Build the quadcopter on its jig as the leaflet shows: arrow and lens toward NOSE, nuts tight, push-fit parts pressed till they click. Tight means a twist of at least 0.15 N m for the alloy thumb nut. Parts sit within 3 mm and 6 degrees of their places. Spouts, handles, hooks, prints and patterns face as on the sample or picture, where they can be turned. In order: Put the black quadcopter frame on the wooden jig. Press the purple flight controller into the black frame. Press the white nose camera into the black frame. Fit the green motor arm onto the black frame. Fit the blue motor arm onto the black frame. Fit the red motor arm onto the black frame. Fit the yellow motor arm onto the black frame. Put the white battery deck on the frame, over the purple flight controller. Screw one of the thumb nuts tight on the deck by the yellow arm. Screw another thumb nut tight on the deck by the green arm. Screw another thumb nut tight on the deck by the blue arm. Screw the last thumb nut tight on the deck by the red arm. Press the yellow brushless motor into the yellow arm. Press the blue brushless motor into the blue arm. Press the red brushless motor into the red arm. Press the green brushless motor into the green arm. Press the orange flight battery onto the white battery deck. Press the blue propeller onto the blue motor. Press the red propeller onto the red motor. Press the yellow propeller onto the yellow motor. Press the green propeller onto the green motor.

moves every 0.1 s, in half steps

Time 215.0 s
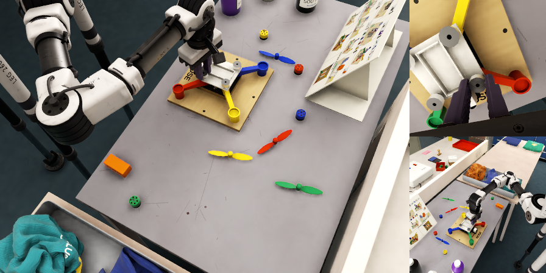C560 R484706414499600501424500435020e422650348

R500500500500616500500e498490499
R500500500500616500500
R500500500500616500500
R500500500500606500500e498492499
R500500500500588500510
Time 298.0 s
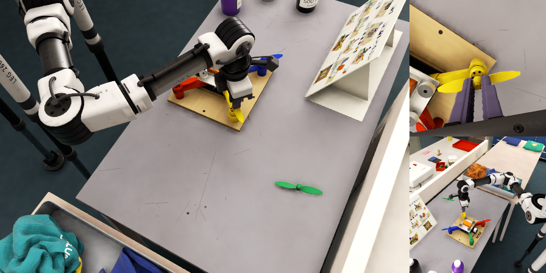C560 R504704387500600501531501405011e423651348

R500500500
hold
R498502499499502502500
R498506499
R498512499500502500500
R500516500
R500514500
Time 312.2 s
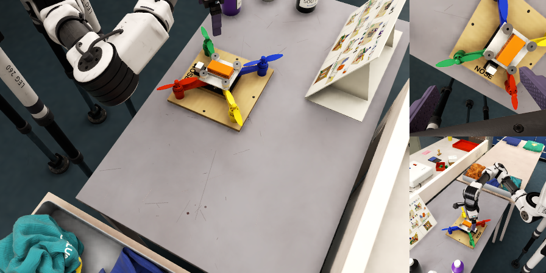C560 R490675434499600500530501405110e447630356

hold
hold
hold
hold
hold
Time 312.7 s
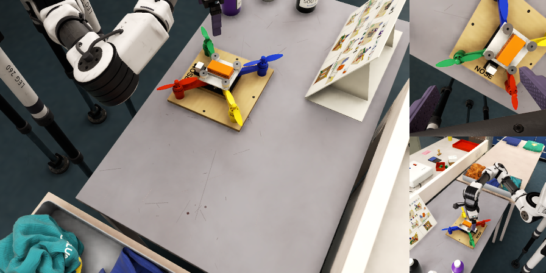C560 R490676434499600500530500405110e447630356

done
